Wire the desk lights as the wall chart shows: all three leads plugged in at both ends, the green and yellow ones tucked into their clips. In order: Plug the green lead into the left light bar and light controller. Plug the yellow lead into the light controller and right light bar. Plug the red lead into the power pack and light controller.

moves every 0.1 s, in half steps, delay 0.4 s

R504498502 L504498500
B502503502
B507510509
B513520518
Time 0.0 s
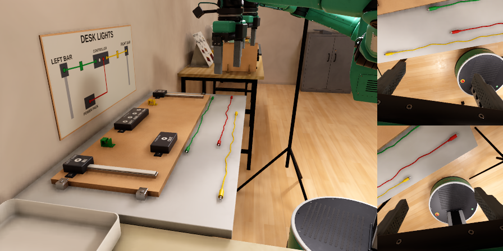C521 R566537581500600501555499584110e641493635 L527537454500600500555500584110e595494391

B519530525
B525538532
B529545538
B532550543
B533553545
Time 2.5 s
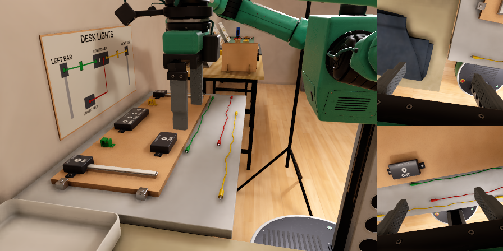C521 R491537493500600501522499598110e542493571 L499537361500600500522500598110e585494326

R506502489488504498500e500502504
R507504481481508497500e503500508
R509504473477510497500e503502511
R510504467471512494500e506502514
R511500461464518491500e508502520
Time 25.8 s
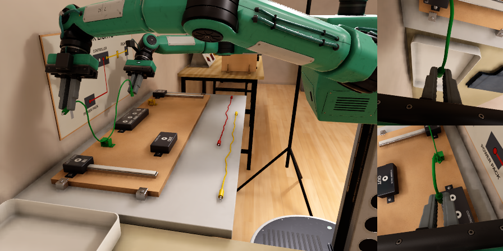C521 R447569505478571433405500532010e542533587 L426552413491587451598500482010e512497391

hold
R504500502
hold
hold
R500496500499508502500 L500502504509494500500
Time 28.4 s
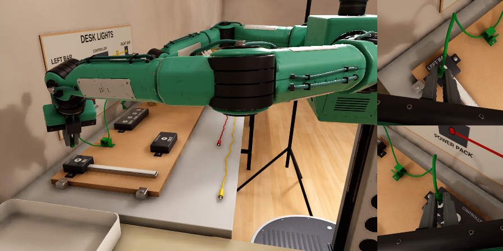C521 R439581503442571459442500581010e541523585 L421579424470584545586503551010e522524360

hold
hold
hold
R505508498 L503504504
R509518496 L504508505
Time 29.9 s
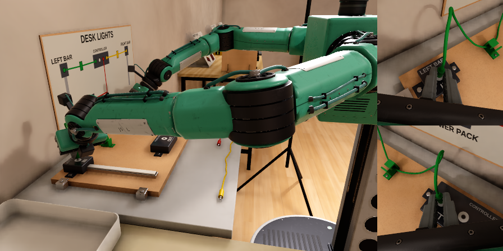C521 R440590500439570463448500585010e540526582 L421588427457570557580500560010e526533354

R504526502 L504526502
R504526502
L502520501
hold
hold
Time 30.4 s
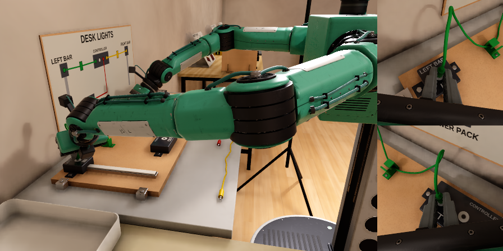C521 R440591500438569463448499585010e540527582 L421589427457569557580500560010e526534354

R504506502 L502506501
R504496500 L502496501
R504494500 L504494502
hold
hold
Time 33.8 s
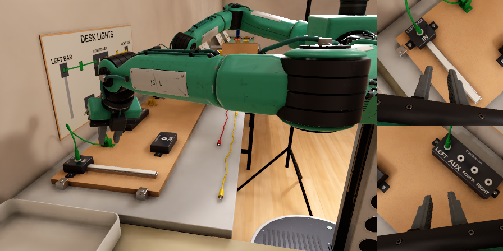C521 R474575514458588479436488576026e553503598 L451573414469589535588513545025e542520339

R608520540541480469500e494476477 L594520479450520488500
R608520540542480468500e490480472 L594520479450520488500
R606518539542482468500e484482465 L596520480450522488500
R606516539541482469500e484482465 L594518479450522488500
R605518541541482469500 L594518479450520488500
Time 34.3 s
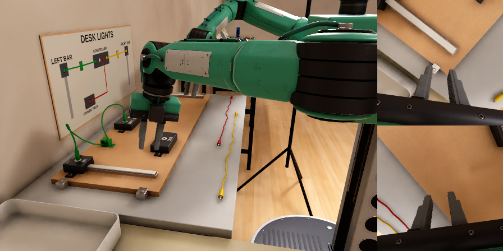C521 R503577524484598509420482558026e556493597 L476576408481598497596519520025e545516337

R601522539540482471500 L591522482452520489500
R594532535537484472500 L583532484455518490500
R583540532533486476500 L574540484460516490500e453510543
R560538524523490482500e469524459 L553536489472512492500e461508536
R539528516515494488500 L534528495482508495500
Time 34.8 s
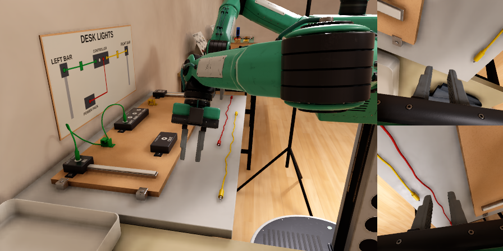C521 R532582535506589545407488536026e553488589 L502582402486589456599513493025e541515341

R525518508508496493500 L524518497490504497500
R513512505505498496500 L514510498495502497500
R508504502
hold
hold
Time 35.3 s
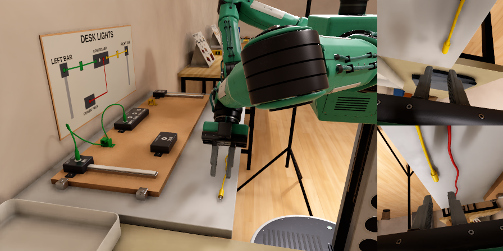C521 R550591542515573567403499523026e545492578 L518591398483572433597501478025e531517349

hold
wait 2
R502500501 L502502501
hold
R502500501
hold
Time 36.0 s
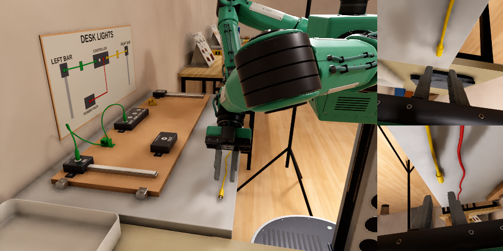C521 R552593543516571569403500522026e544494577 L520593398484571431597500477025e530518350

hold
R499512511500498500500 L495506504499498502500
R498524517502496501500 L493516505499496502500
R500530513 L495524504
R502530505 L499528502
R502526501 L502524501
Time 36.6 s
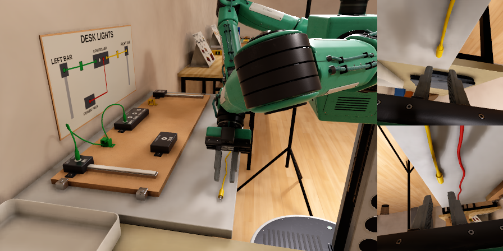C521 R552593543516571569402500522026e544494577 L519593398484571431597500477025e530518350

R502520501 L504518502
R502516501 L502514501
R502512501 L502512501
R502506501
hold
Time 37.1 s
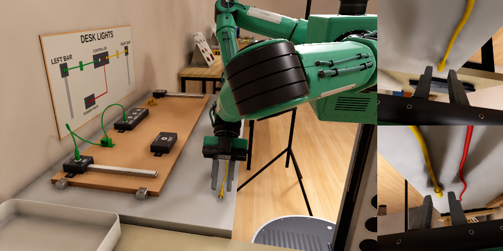C521 R551601545515570569402500521026e542500576 L518600398485570431598500479025e528522352

R502502501500500500474 L501500503500500500475
hold
R502502501497500501500
L502500501
hold
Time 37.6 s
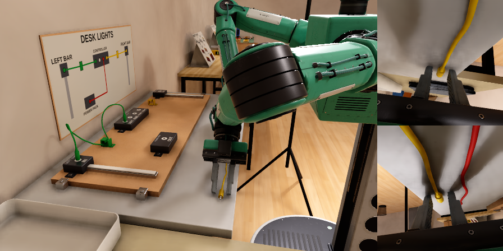C521 R551603545515570570402500521026e541502576 L518602398484570431598500479025e527523353

hold
R501488503497500501500 L502486501503500499500
R501470503495500502500 L502468501505500498500
R504448502493500501500 L502446501507500499500
R505432503492500503500 L504432502509500500500e528464476
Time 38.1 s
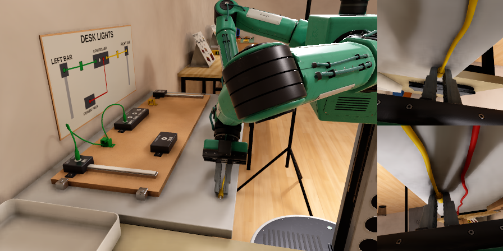C521 R551603545514571569402500521010e541502576 L518602398484570430598500479010e527523353

R499422506489502503500e546438537 L497422510513500498500
R489416512490502502500 L491418522515498497500
R478418525490500502500 L482424540521498495500
R467424533490500502500 L471434555525500495500
R460436542492502503500 L464446569527498496500
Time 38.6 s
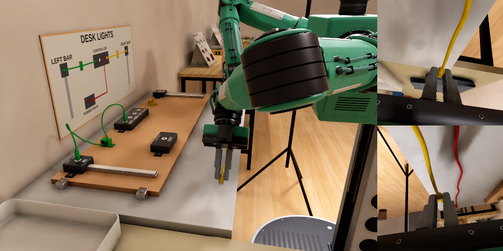C521 R551591545513575565402499521010e546493582 L518590399485575436598501478010e532518348

R453448548495502502500 L459460580527498496500
R447458554495500502500e541490537 L454474589530498495500e466480539
R442466555496500503500e535494532 L450482596531498496500e464484542
R441472557497502501500e525504526 L449488598531500496500e463494546
R440476559497502501500e518508523 L448492599531500496500e462502548
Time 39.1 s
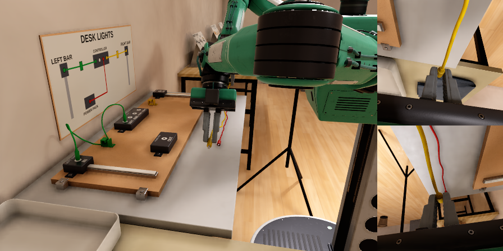C521 R542571554513581557402500522010e563480597 L510572413490588454598501480010e535509347

R440478559e513506518 L447494603533498497500e462506548
R440480559499500502500e509508514 L448496601533498497500e464510549
R440478559499500502500e504510509 L448496601531498496500e464514549
R441478557498502504500e499508506 L448496601531498496500e466518552
R441478557e496508503 L448494599531498496500e466520552
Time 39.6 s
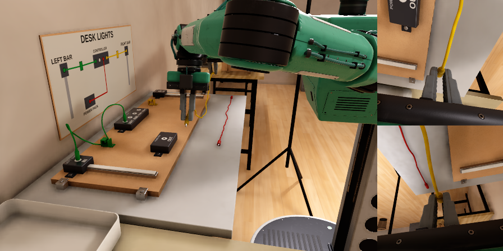C521 R526563569513583554403500524010e572480606 L496568439495598481598501481010e525506359

R438478558499500502500e491510500 L448494599531498496500e468522553
R438480558497500501500e487512495 L448494601533498497500e469526556
R438480558e484512492 L445494602533498497500e470530559
R441480557499502502500e480512490 L447494599531498496500e472532562
R439478556498502504500e475512487 L448492599531498496500e473534565
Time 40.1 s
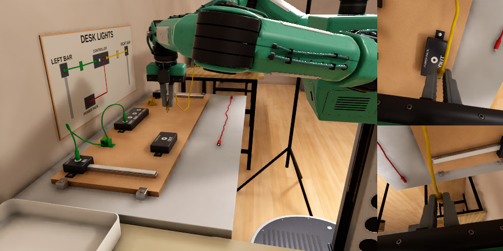C521 R508557586513584553403500525010e574481609 L482567468500599510599501483010e515509373

R439476556e471514483 L448492599531498496500e476536569
R441478557499500502500e466516478 L447492599531498496500e477540571
R442480555499502502500 L448492597531498496500e481538576
R442478551e458524472 L449492593530496498500
R449482546499500502500e461530471 L456494581526496498500
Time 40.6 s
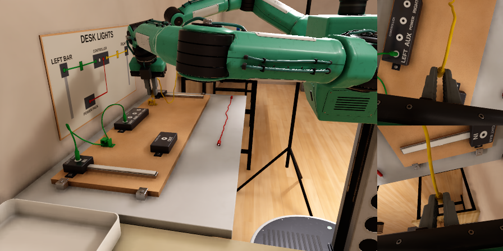C521 R491551602514586550404500526010e570484607 L467564496505592539599501485010e508516390

R460486538499500502500 L465496567522498498500
R467484528 L472492553518498500500
R476490519 L482496538513498500500
R485490512 L487496525509498500500
R490494506 L493498514505500498500
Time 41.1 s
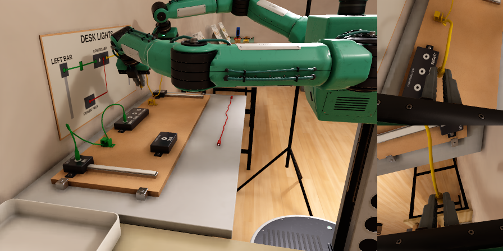C521 R475547617514586548404500528010e562489601 L453562521508578562599500487010e503526410

R496496503 L496500507503500499500
R500496500 L500498504502500501500
L502496501502500501500
hold
R502498496
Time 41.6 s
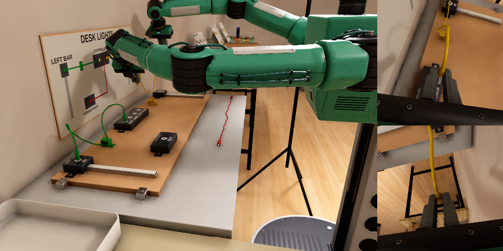C521 R470545622514586548404500528010e557492597 L448561530509571569599500488010e503530420

hold
hold
hold
R504496497 L503498495
R505496496
L505498496
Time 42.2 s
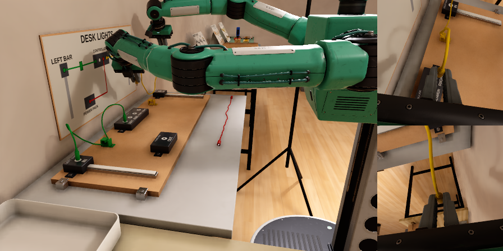C521 R469545622514586548404500528010e556492597 L448561530508571570599500488010e503530420

hold
hold
hold
R502498496 L509498496
R503498495 L515498492e501498489
R504496493 L519498490e500498487
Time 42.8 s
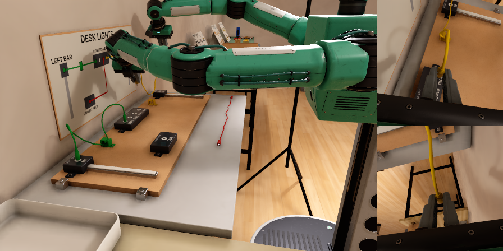C521 R470545622514586548404500528010e556492597 L448561530508571570599500488010e503531420

R505496494 L519498490e498498490
R505498496 L517498493e499500493
Re491506491 L513498493e500506496
R502498496 L510498494
L507498495
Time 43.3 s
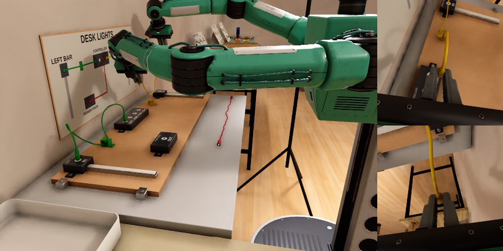C521 R470544621514586549404500528010e556492597 L451561528508571570599500488010e503530416

L508502497
hold
hold
hold
hold
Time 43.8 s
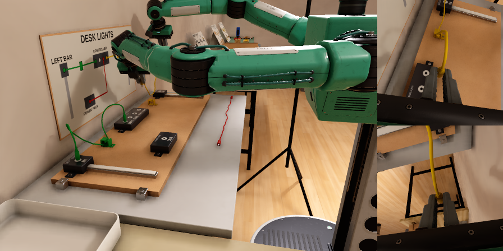C521 R470545621514586549404500528010e557491597 L453561527508571570599500488010e503530413

hold
hold
R502502496 L501502498
R502506496 L501506498
R501506498 L501508498
R503506499 L503506499
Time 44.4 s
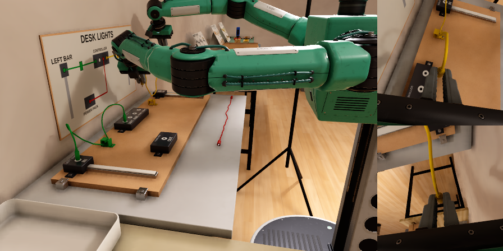C521 R470545621514586548404500528010e557492597 L453561527508571570599500488010e503530413

R504504497 L503504499
R503502499 L503502499
R503502499 L502502496
R504504497 L502504496
R504506497 L501506498
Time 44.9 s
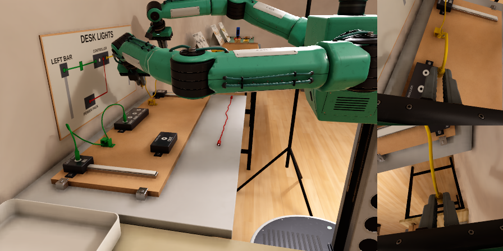C521 R469547621514586549404500528010e556492597 L453563528508571570599500488010e503531413

R503508499 L503508499
R503510499 L503510499
R503510499 L504512497
R503510499 L504510497
R504510497 L502510496
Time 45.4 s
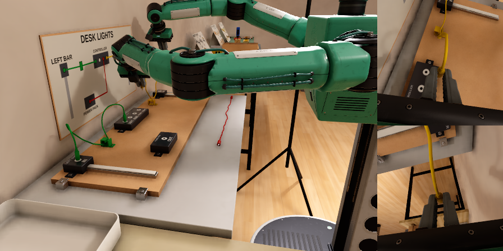C521 R470549621514586549404500528010e556493597 L453565527508571570599500488010e503532413

R504510497e491520500 L501510498
R501510498e490526502 L501510498
R503506499 L503506499
hold
hold
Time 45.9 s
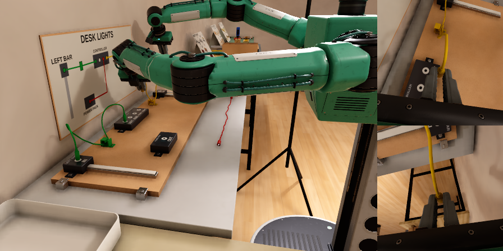C521 R470552621514586549404500528010e556495598 L453569527508571570599500488010e503534413

hold
R500502496491508504500 L498496499500492500500
R498506495484516510500 L492496503500486500500
R499508497478520511500 L487496502500482500500
R499510497476520512500 L487494502502478501500e499486497
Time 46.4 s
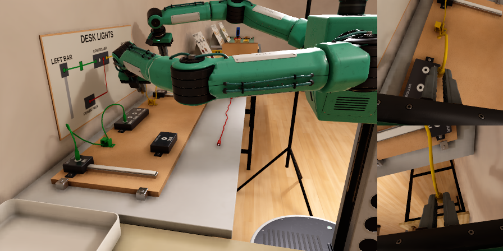C521 R470554621514586548404500528010e556497599 L453570527508571570599500488010e503535413

R499510497476522512500 L487494500502476501500
R498508495477522513500 L487494500500478500500
R497510492475522514500 L487496502500478500500
R497510494475522514500 L486494502500478500500
R496510495475522514500 L487496500500476500500
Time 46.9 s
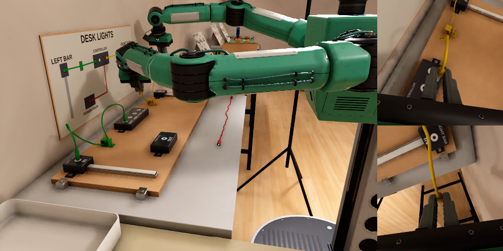C521 R469556620512595530410498543010e556500601 L450569528497571571600500504010e503533412

R495514493476522517500 L490500502500478500500
R495528488474522525500e526522536 L495510504501482503500
R494540481470522532500 L501520507501484503500
R493546478470522536500 L504526509500484500500e499496515
R492546480472522537500 L504528509500484500500
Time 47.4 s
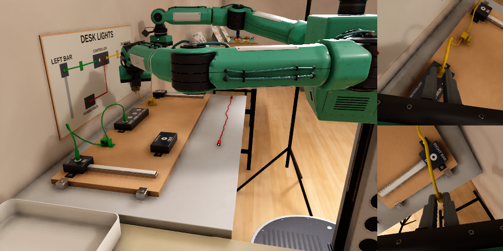C521 R467560619503600505421499562010e559505606 L446569529482571568597500526010e503528411

R492544480470522536500 L504528509500484500500
R491544478469522538500 L507528508500486500500
R492542480472520537500 L505526507500486500500
R493538483473520535500 L503526506500486500500
R496528487479516527500 L504520505500490500500e501498516
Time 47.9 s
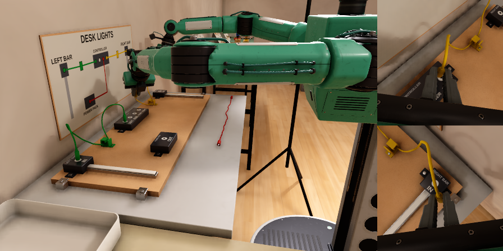C521 R464572615471594481437496578010e573513620 L446576532471571564591500541010e503526413

R498520490485512519500 L505514503500492500500
R498510490491506513500 L503506499
R501506494496502507500 L503504499500498500500
R502502496498502504500
hold
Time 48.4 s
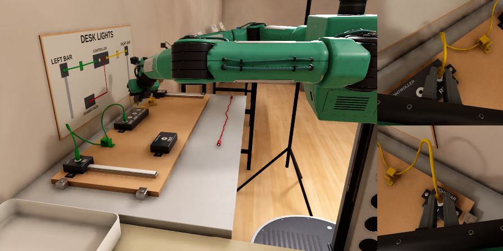C521 R462582611441574469453500588010e587526630 L446583534464571561586500551010e503525417

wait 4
R500496496
hold
hold
R501498498
hold
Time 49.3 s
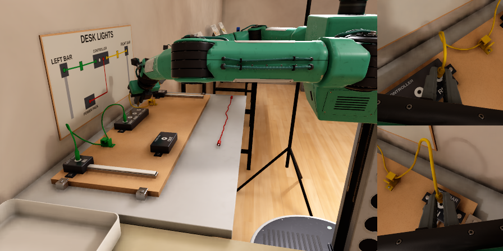C521 R462584610436570468455501589010e590529631 L446584535463571560585500553010e503525418

R502500496
R505508496e490498497 L504504497
R505518496 L504510500
R505520496 L503514499
R504520497 L503512499
R504516497 L504512497
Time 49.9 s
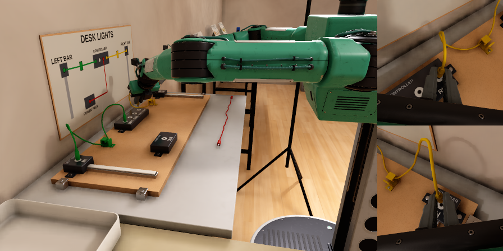C521 R462585610436570468455501589010e589529631 L446584535463571560585500553010e503525418

R502510496 L504510497
hold
R501504498
hold
hold
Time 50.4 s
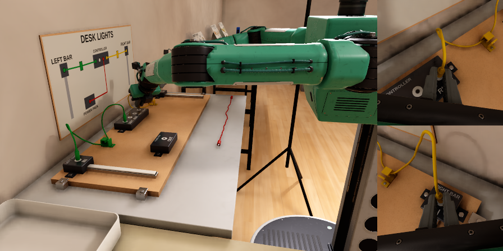C521 R462590609436570468455501589010e589531631 L447588535463571560585500553010e503528418

R501510498 L504510497
R501518498 L504518497
R501524498 L502524496
R501526498 L502526496
R499526497 L501526498
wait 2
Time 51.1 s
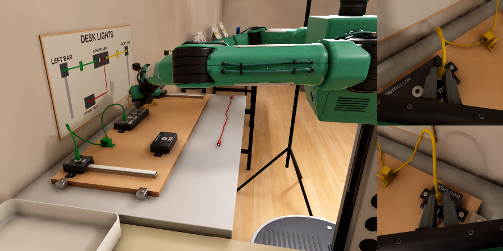C521 R462591609436569467455500589010e589532631 L447589535462570561585500553010e503529419

R501506498 L504506497e499492506
R501498498 L504496497
R501496498502500496500 L504494497
R501494498
Re491494495
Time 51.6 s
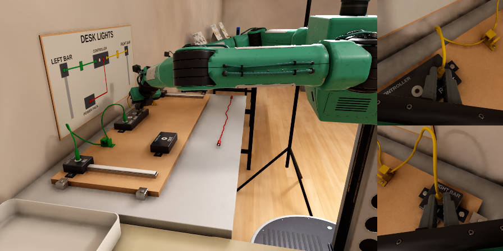C521 R462592609435569468455500590010e589533631 L447590535462570561585500553010e503530419

hold
hold
R501496498500500500516 L504496497502500501516
R504494500 L503494495
R516482504 L511480483
